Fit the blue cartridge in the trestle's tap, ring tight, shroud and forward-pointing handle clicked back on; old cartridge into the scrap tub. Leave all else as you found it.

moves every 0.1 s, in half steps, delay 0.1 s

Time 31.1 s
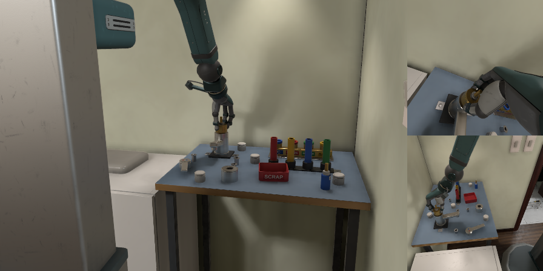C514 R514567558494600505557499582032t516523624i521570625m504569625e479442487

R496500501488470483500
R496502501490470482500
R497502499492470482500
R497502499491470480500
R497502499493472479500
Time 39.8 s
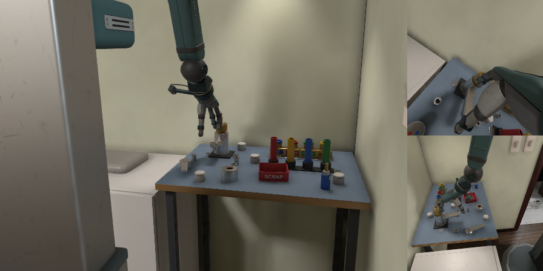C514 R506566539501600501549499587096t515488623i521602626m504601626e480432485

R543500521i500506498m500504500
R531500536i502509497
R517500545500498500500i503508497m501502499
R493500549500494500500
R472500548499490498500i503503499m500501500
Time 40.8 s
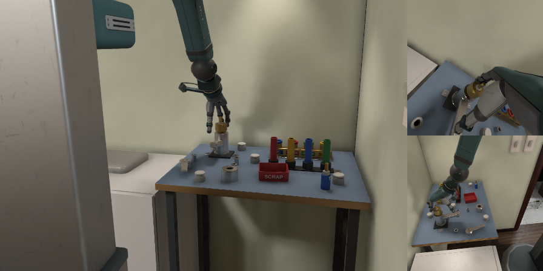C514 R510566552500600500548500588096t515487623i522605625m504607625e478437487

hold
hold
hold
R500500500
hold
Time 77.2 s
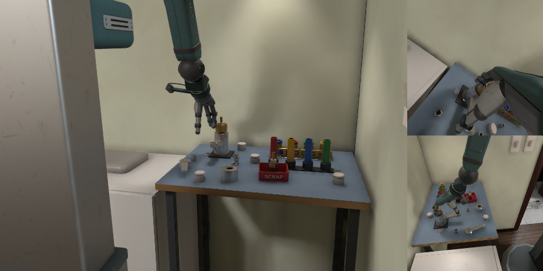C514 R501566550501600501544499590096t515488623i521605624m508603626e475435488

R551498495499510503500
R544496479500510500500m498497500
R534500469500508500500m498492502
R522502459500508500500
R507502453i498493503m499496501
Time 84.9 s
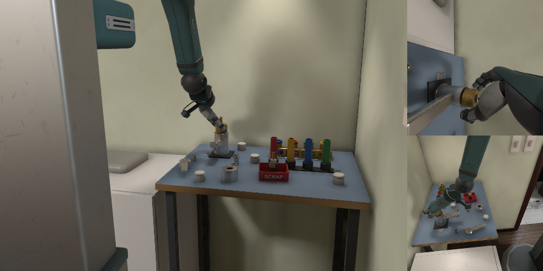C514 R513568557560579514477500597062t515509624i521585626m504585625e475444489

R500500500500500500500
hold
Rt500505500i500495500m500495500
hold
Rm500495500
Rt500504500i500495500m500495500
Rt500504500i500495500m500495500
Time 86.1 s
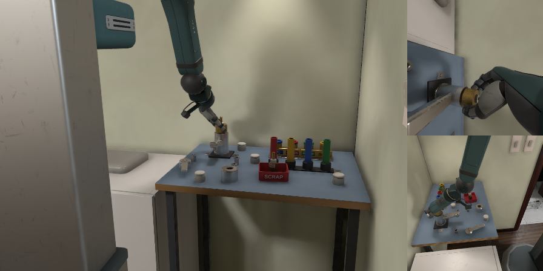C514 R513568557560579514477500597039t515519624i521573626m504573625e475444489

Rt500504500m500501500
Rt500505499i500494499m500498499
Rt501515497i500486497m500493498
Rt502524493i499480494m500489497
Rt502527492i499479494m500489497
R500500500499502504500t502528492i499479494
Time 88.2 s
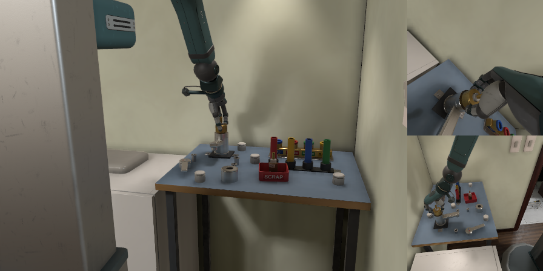C514 R513568558509600497536500593032t510522624i522569625m504570625e478442488

R507498496510530518500
R507498496510530518500
R505498496511532520500t514529491
R507498496513532519500
R506498494514530516500t517529491m499490497
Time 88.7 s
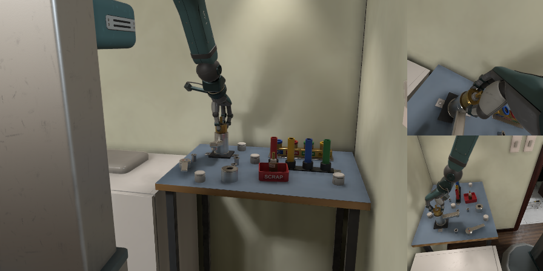C514 R514568558492600506560500580032t508523624i522569625m505570625e480442487

R506498494516530516500
R506500494517530518500t518529490
R508500491518530517500t510528491
R507500489520530514500
R508500487520528514500t500523493m501488497
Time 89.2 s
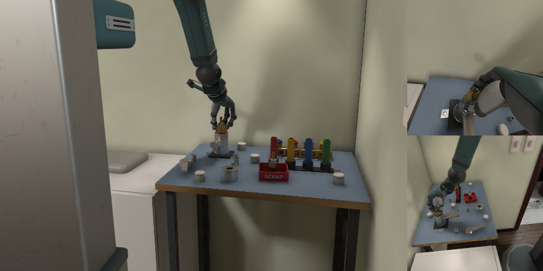C514 R513568559482595524578499562028t523526623i522567625m503571625e480443486

R508500487520526514500
R509500484519524513500
R509500484515520512500
R507500485511514507500t501524492m501487496
R507500483506508504500t494522492m501489497
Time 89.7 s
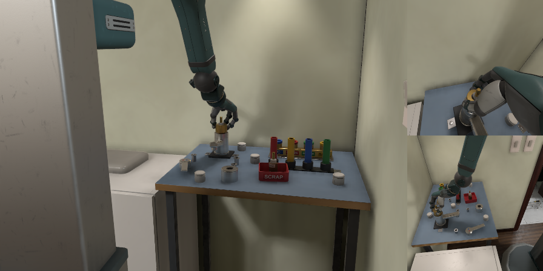C514 R513568559478588543589499546025t524528624i522564625m504571625e481444486

hold
hold
Rt496517495i499489496m500492498
Rt499506499i500496499m500497500
Rt500499500i500501500m500501500
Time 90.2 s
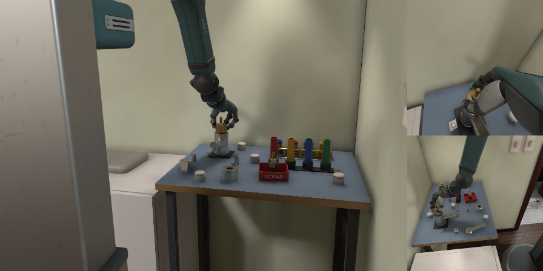C514 R514568559479587545590499544026t524526624i523565625m504571625e481444486

Rt499498500i499503500m500503500
R501498491t498497500i499503500m500505500
Rt492486500i499518499m500516500
Rt490483499i499521498m500513500
R498500501t491485499i499516499
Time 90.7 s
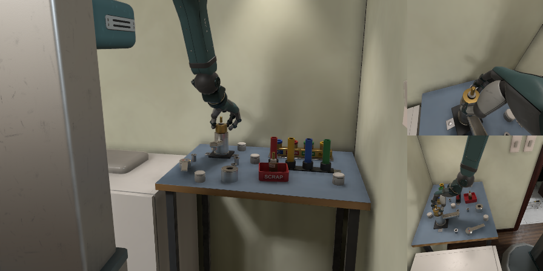C514 R515567557479587545590500543057t520511624i522583625m504584625e482444486

Rt496495500i499504500
R498500501
R498498501
R500484500t500502500i500499500
R501464497t500501500i500499500
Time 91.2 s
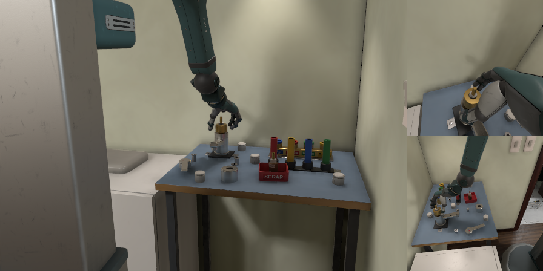C514 R514566557478587544590500544066t515506624i521587625m504586625e481443486

R502438493
R501424485497498497500
R501442453489492491500
R500472420483486487500
R501492403480484484500
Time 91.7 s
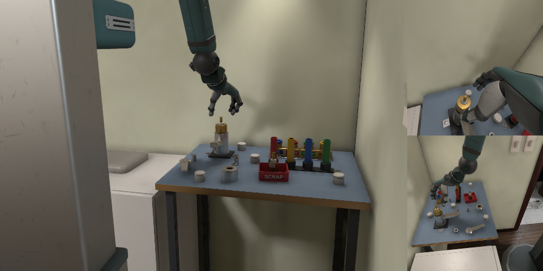C514 R514552547482591538587498549065t515507624i521587625m504586625e482426481

R501498398480484484500
R501500398478484484500
R501500398478484484500
R501500396478484486500
R503500398478484486500
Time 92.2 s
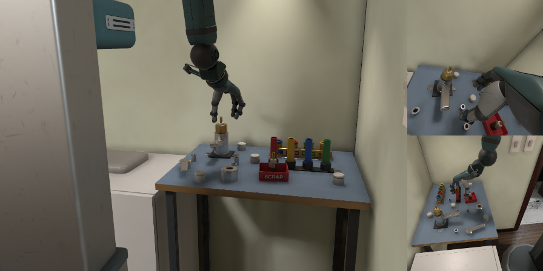C514 R515552519492598517579496562065t515507624i521587625m504586625e486417473

R504508399479486488500
R501522404480486490500
R502552425482490491500
R504580450488494496500
R502594474493496498500
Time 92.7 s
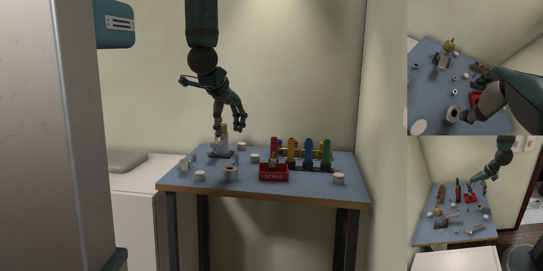C514 R516563497499600501571500570065t515507624i521587625m504586625e494422470

R503592490
R501572496
R499548498
R500524500
hold
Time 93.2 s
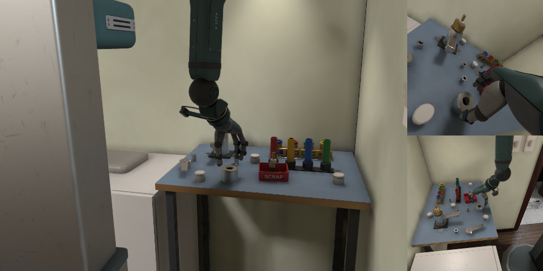C514 R516579496500600500571500571065t515507624i521587625m504586625e498438472

hold
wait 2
R500508500
R499520498
R499530498
R499534498
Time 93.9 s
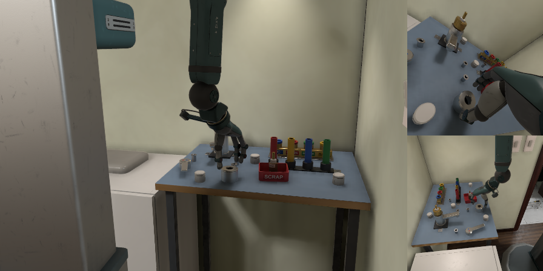C514 R516582496500600500571500570065t515507624i521587625m504586625e498442473

R500530500
R500522500
R500512500
hold
hold
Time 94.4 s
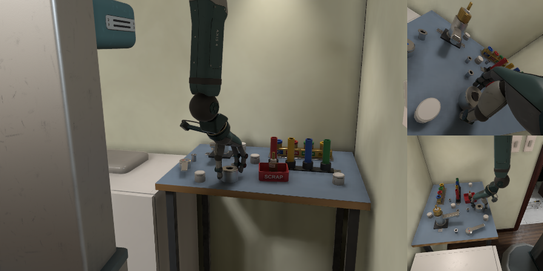C514 R516588496500600500571500570065t515507624i521587625m504586625e498447473

hold
Rt500505500i500495500m500495500
hold
Rt500505500i500495500m500495500
Rt500505500i500495500m500495500
Rt500504500i500495500m500495500
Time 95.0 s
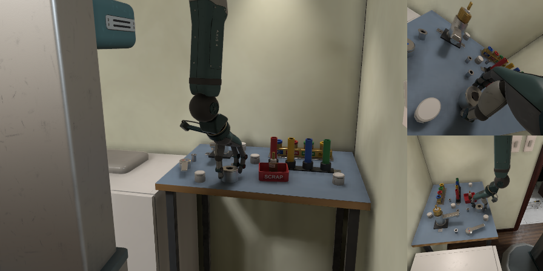C514 R516588496500600500571500570053t516512624i521581625m504580625e498447473

Rt500504500i500495500m500495500
Rt500504500i500495500m500495500
Rt500504500i500495500m500495500
Rt500499500i500501500m500498500
Rt500505500i500498500
Rt500510499i500495499m500499499
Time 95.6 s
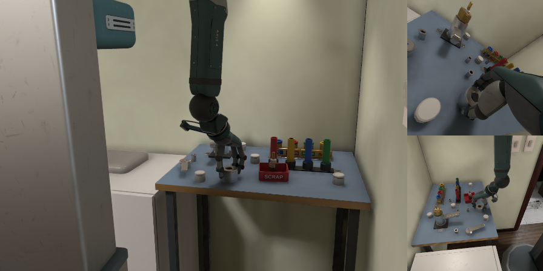C514 R516588496500600500571500570044t516516625i521576625m504575625e498447473

Rt500515498i500492499m500497499
R500492500t500513498m500496499
R500478500t501514498i500491499m500494499
R500458500t501513498i499490499
R501434502
R500414506
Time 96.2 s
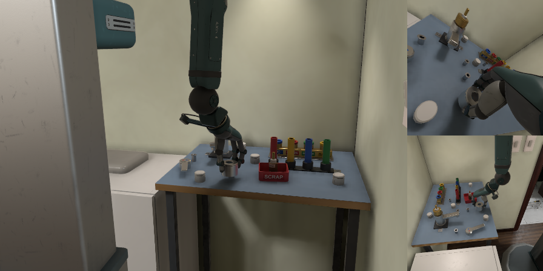C514 R516579496500600500571500570043t515517624i521575626m504574625e498438472

R498402513500498500500
R499402528500494500500
R499408547500492500500
R498424568500488500500
R497442585500486500500
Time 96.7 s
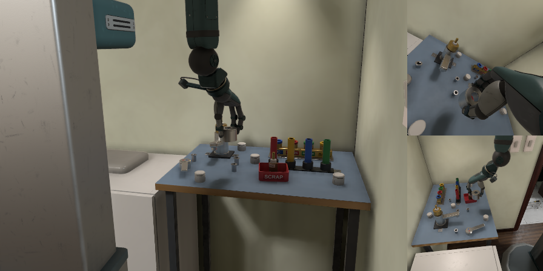C514 R516555505500600500567499575043t515517624i521575626m504574625e489416470

R497460596498486501500
R496478605500486500500
R494490608500486500500
R494498608500486500500
R494498608500488500500
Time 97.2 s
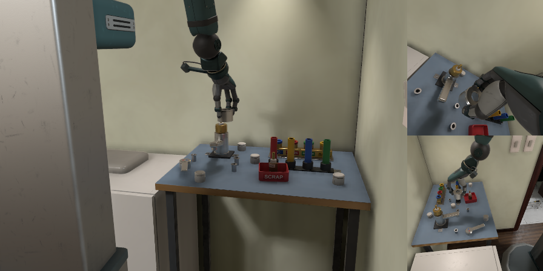C514 R515549532500600499556501583043t515517624i521575626m504574625e482416477

R494500608502488499500
R495506603502490499500
R495520590502492499500
R497532565500494500500
R498538532
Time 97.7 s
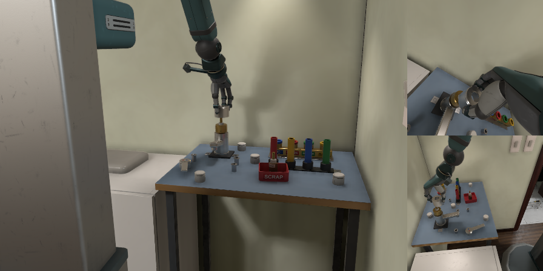C514 R514553557500600499549501587043t515517624i521575626m504574625e478429485

R499530509
hold
R499502498502500499500
hold
hold
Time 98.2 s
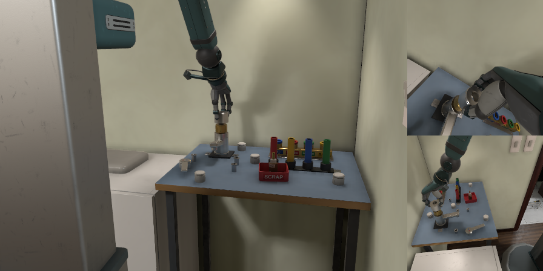C514 R514557558500600500548500588043t515517624i521575626m504574625e478433486

R500512500503502501500
R500522500503504503500
R500530500
R501530502
R500530500
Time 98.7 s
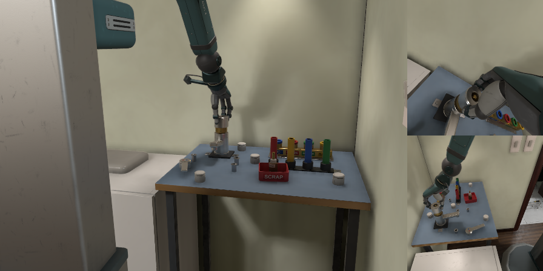C514 R514563558499600501550500587043t515517624i521575626m504574625e479438487

R500526500
R500516500
hold
R499502498500500500500
hold
Rt500511498i500493498m501496499
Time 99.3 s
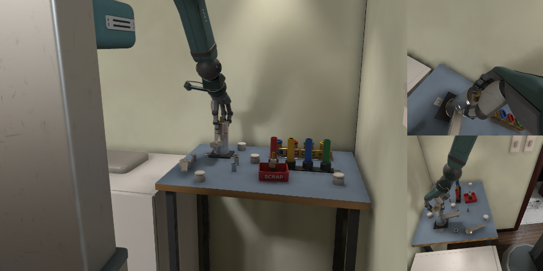C514 R514566558499600501550499587043t515517624i521575626m504574625e479441487

Rt500504500i500498500m500499500
Rt500499500i500501500m500501500
R500502500t500497500i500503500m500503500
Rt500495500i500505500m500505500
Rt500491500i500511500m500510500
Rt500495500i500508500m500508500
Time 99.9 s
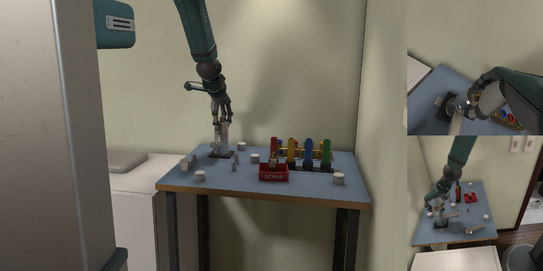C514 R514567558499600501550500587051t515512624i521579626m504578625e479441487

Ri500504500
R500496500
R500482500i500499500
R500468500
R500460500
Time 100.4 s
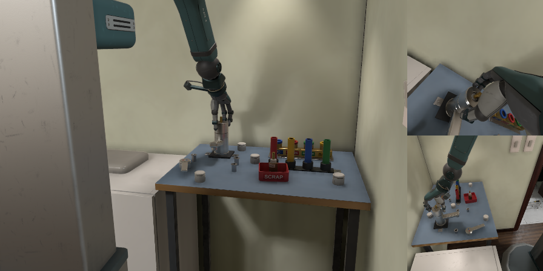C514 R514564558499600501550500587062t515508624i521585626m504585625e479438487

R499462498
R499476498
hold
hold
hold
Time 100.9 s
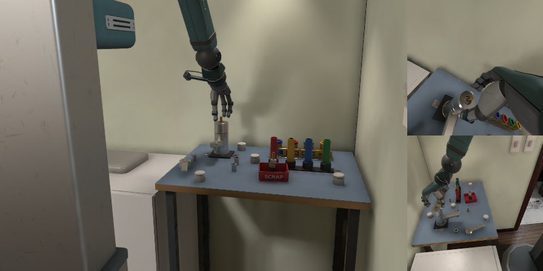C514 R514558558499600501550500587062t515508624i521585626m504585625e478434486

Rt500512500i500489500m500488500
R500502500498500501500
R500504500t500511500i500489500m500488500
R500504500t500510500i500487500m500488500
Rt500510500i500494500m500495500
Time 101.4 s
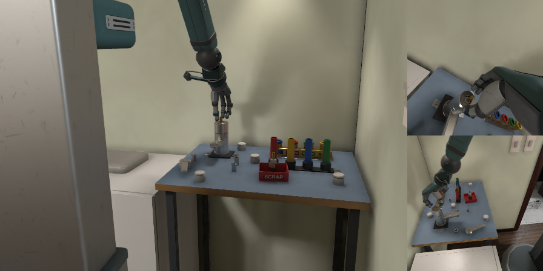C514 R514559558499600500550501587034t515521625i521571626m504570626e478434486

R500502500t500505500i500493500m500494500
R500504500498500501500t500504500
Rt500503499i500495499m500498499
R501502502t501511497i500492497m501495498
R501502502t500501500i500501500m500499500
